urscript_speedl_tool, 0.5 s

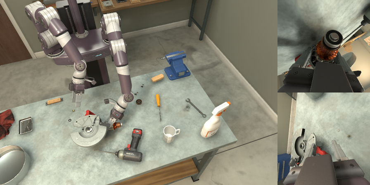R -396 940 681, -23 80 -55, -55 36 75, 56. L -226 1052 590, -61 61 -51, 10 -58 -81, 80. Base. Camera 2007, -3 78 62, 100 3 0

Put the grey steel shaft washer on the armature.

speedl(in_tool([0.000, 0.000, 0.000, 0.00, 0.00, 0.00]), a=5) # right
rq_move(103) # right
speedl(in_tool([-0.048, 0.049, -0.133, 0.00, 0.00, 0.00]), a=5) # left
rq_move(38) # left
set_base([0.000, 0.000, 0.000])
